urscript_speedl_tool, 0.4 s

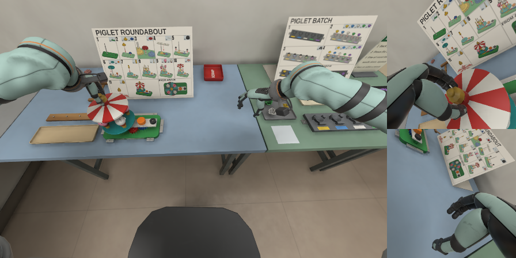R 204 396 341, 0 100 0, -70 0 71, 51, tips 13 8 105, 20 71 105, 5 71 106. L -311 331 337, 1 100 -1, 42 -1 -91, 31, tips 12 -18 104, 20 -61 105, 5 -61 105. Base. Head 1 46. Camera 518, 0 84 54, 100 0 0

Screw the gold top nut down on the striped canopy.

speedl(in_tool([-0.002, -0.001, 0.001, 0.00, 0.00, 0.00]), a=5) # right
rq_move(95) # right
set_thumb([0.000, 0.000, 0.000]) # right
set_index([0.000, 0.000, 0.000]) # right
set_middle([0.000, 0.000, 0.000]) # right
speedl(in_tool([0.001, -0.004, -0.003, 0.00, 0.00, -1.02]), a=5) # left
rq_move(159) # left
set_thumb([0.000, 0.000, 0.000]) # left
set_index([0.000, 0.000, 0.000]) # left
set_middle([0.000, 0.000, 0.000]) # left
set_base([0.000, 0.000, 0.000])
set_head([0.00, 0.00])
